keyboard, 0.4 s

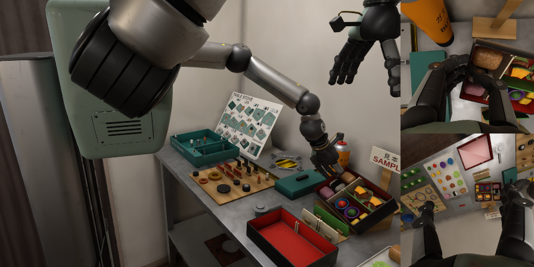R 348 98 557, 0 100 0, -20 0 98, 126, tips 0 -75 145, 23 74 147, 0 74 147, -23 74 147. L 478 478 845, 52 83 19, 34 0 -94, 0, tips 0 9 144, 23 -4 145, 0 -7 146, -23 -10 147. Base. Camera 1432, -1 34 94, 100 3 0

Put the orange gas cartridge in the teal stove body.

L> a10 s10 q7 thumb 0 0 1 ring 0 1 -1
